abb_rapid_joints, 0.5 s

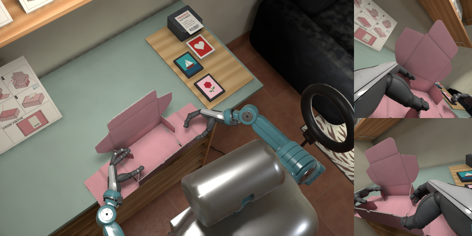R joints -7 30 2 117 78 -52 16, 400 -171 899, -4 85 -52, 100 6 2, 52, tips 15 13 124, 21 80 125, 4 80 126. L joints -2 14 -7 103 90 -40 3, 435 79 894, 6 -98 -17, -100 -5 -6, 72, tips 19 -6 127, 21 -88 128, 11 -98 125. Torso joints 318. Base. Camera 10 235 2191, 33 -27 -90, -60 -80 3
T_ROB_R: MoveAbsJ [-6.5,30.2,2.0,116.7,78.3,-52.3,16.5], vmax, fine, tool0;
T_ROB_R: g_MoveTo 51.9;
T_ROB_R: Set_thumb [15.2,13.3,124.4];
T_ROB_R: Set_index [21.2,79.9,125.0];
T_ROB_R: Set_middle [3.6,80.4,125.7];
T_ROB_L: MoveAbsJ [-2.3,13.9,-7.0,103.5,90.1,-40.1,2.5], vmax, fine, tool0;
T_ROB_L: g_MoveTo 72.1;
T_ROB_L: Set_thumb [19.2,-6.0,126.8];
T_ROB_L: Set_index [20.7,-88.4,128.5];
T_ROB_L: Set_middle [11.1,-97.9,125.3];
Set_torso [318.4];
Set_base [0.0,0.0,0.0];

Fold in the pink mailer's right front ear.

T_ROB_R: MoveAbsJ [2.0,26.2,-1.8,100.5,88.3,-52.2,6.0], vmax, fine, tool0;
T_ROB_R: g_MoveTo 52.4;
T_ROB_R: Set_thumb [15.3,13.4,124.5];
T_ROB_R: Set_index [21.2,80.0,125.0];
T_ROB_R: Set_middle [3.6,80.3,125.7];
T_ROB_L: MoveAbsJ [-2.2,14.0,-7.2,102.3,89.6,-40.4,3.6], vmax, fine, tool0;
T_ROB_L: g_MoveTo 72.2;
T_ROB_L: Set_thumb [15.1,-4.5,126.2];
T_ROB_L: Set_index [21.3,-93.7,126.8];
T_ROB_L: Set_middle [4.7,-95.9,125.7];
